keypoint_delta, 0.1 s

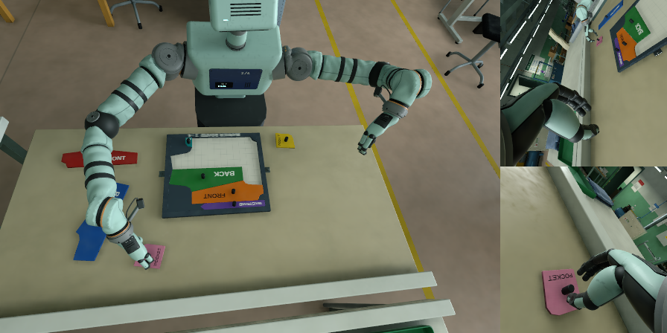R -224 820 125, 1 100 1, 57 0 -82, 32, tips 13 17 104, 20 63 105, 5 62 105. L 424 607 411, 12 96 -27, 76 9 65, 24, tips 13 -21 104, 20 -58 106, 6 -58 105. Base. Camera 1692, 10 88 47, 99 -11 0

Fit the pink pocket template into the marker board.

R500500500503500495497500503t500503500i500495500m500496500 L500500500503501502496500497t500500500i500500500m500500500 B500500500
